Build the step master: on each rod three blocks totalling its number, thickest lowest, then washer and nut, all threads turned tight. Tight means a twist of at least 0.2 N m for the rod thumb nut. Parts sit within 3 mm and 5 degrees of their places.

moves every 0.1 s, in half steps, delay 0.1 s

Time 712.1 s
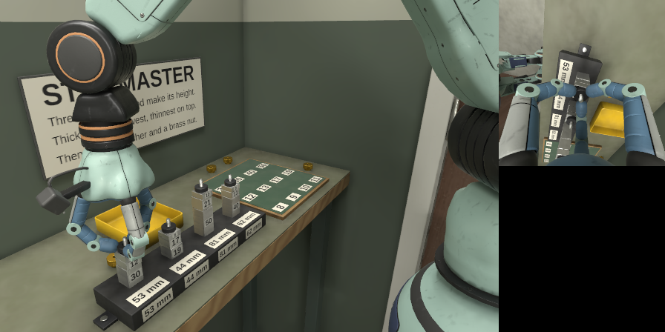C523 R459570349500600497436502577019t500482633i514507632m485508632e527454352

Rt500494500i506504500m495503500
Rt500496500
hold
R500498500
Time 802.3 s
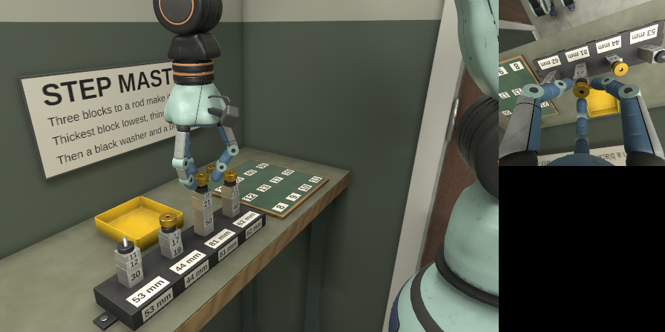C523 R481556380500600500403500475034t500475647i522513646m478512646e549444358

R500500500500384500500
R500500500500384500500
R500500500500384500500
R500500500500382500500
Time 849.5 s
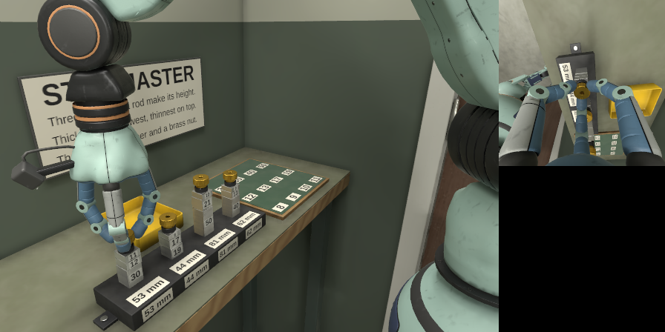C523 R459564349500600500481500598019t500482646i515508646m484509646e530451352

R501500502502618499500
R501500502502618499500
R502500499500620500500
R502500499500612500500t500510496i488495494m512492494
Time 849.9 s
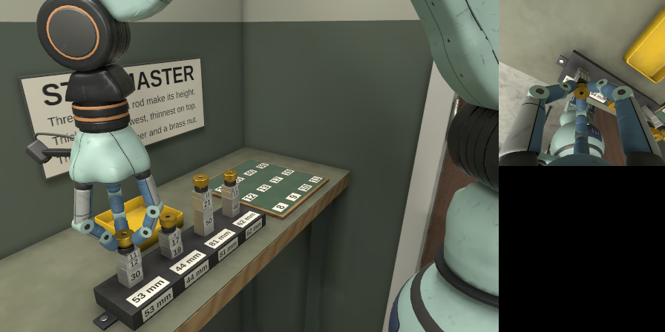C523 R459564349501600500565499576019t500482646i514509646m484508646e530452352

R502500499500580500500t500503499i496498498m504497498
R502500499500542500500t500499500i501500500m499501500
R500500500500508500500t500497500i502502500m497501500
R500500500500478500500t500495500i503503500m496502500
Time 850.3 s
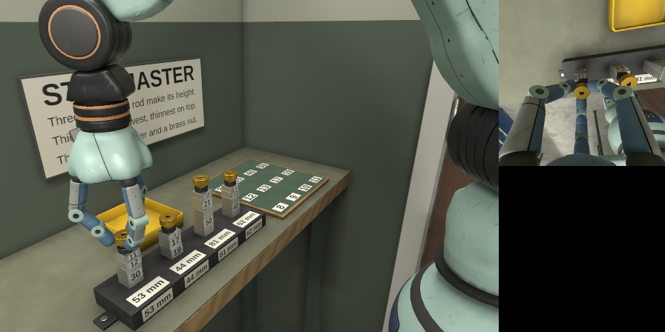C523 R459564349500600500597500526022t500481647i516509646m483509647e530451352

R500500500500436500500t500495500i505504500m495503500
R500500500500402500500i504502500m497502500
R500500500500386500500m499501500
R500500500500386500500
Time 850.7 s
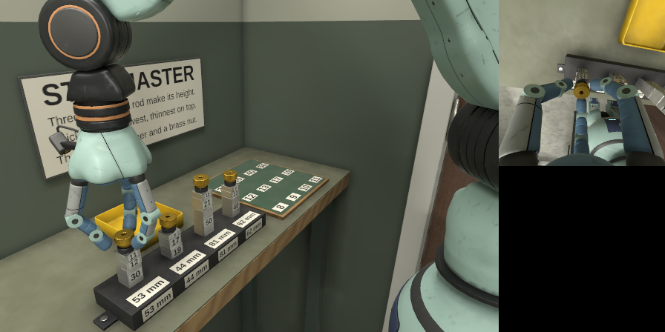C523 R459564349501600500577500564032t500476647i520512646m478512647e530452352

R500500500500386500500
R500500500500384500500
R500500500500384500500
R500500500500384500500
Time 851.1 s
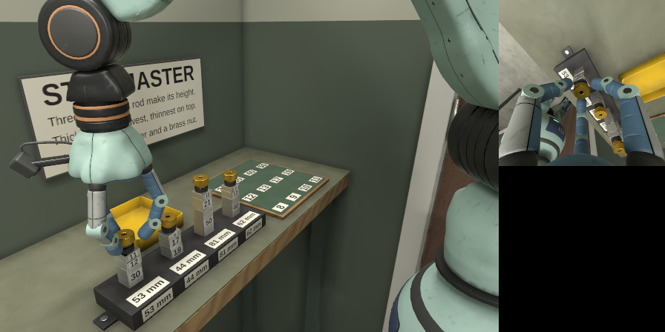C523 R459564349501600500501500600033t500475647i521512646m478512647e530452352

R500500500500384500500
R500500500500386500500
R500500500500384500500
R500500500500386500500
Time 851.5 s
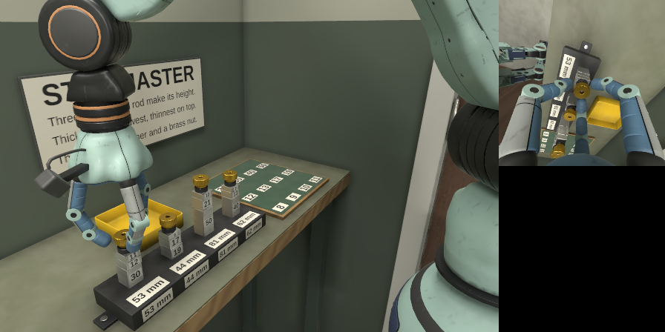C523 R459564349500600500424500564033t500475647i521512646m478512647e530451352

R500500500499386498500
R500500500499384498500
R498500501500384500500
R500500500500382500500
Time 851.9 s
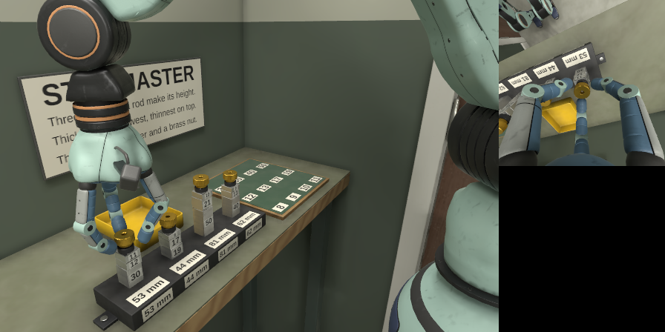C523 R459564349501600500401501484033t500475647i521512646m478512647e530452352

R500500500500384500500
R500500500500384500500
R500500500500384500500
R500500500500384500500
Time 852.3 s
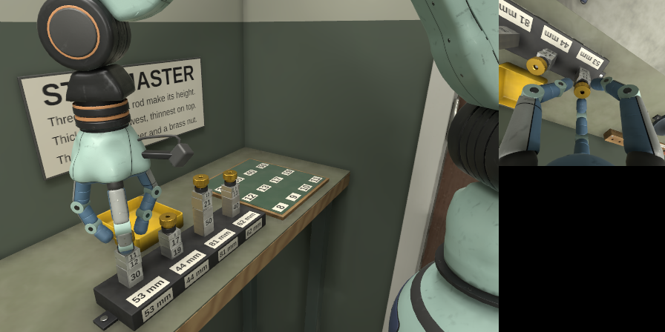C523 R459564349501600500449501414033t500475647i521512646m478512647e530452352

R500500500500384500500
R500500500500384500500
R500500500500386500500
R500500500500386500500
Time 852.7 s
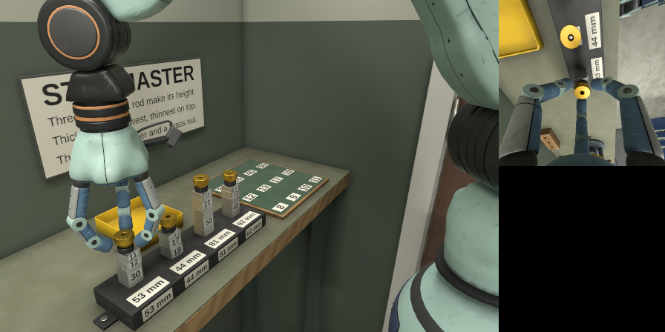C523 R459564349501600500534500406033t500475647i521512646m478512647e530452352

R500500500500384500500
R500500500500388500500t500506500i496497500m505498500
R500500500500420500500
R500500500500452500500t500506500m505498500
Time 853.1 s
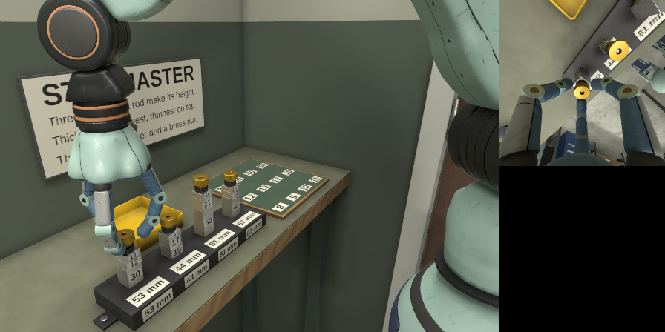C523 R459564349501600500593499464031t500476647i520512646m479511647e530452352

R500500500500478500500t500506500i496498500m505497500
Rt500506500i496498500m501500500
Rt500503499i497498499m504498498
Rt500507496i492495496m510494495
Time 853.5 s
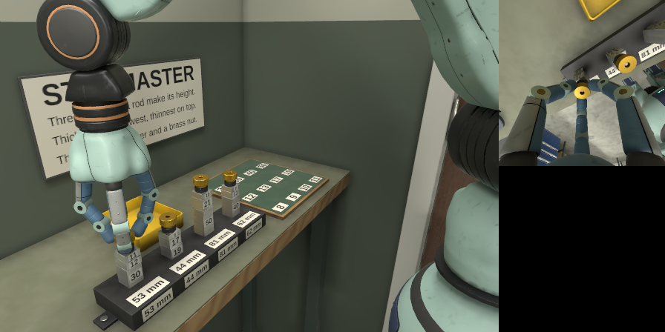C523 R459563349501600500599499486022t500483648i517510647m482510648e530452352

R502500499500508500500t500512493i486491492m516491491
R500500500500550500500t500514492i483490490m519489489
R500500500500594500500t500515493i483490490
R501500502500616500500t500515492i482490489m519488489
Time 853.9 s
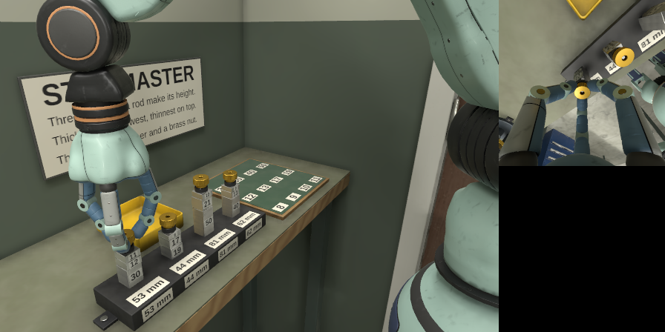C523 R459564349501600500592499461019t500483646i516509646m485510646e530452352

R500498500500620500500t500517491i479489487m521487487
R500498500500616500500t500519490i477487485m523485485
R500500500500618500500t500520489i476487484m524485484
R500498500500618500500
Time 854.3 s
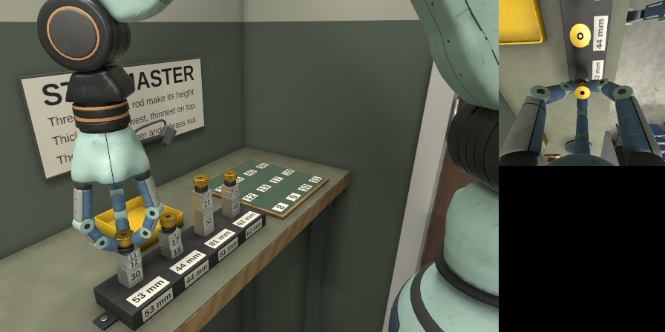C523 R459564349501600500528500404019t500484646i516509646m485509646e530452352

R500498500500620500500
R500498500500620500500
R500498500500618500500
R500500500500618500500
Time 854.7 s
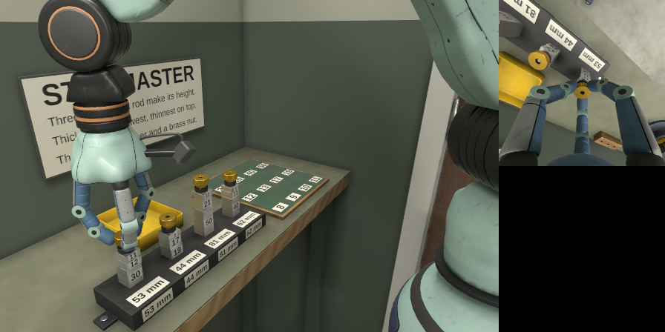C523 R459564349501600500442500418019t500484646i515509646m485509646e530452352

R500498500500618500500
R500498500500618500500
R500500500500618500500
R500498500500620500500
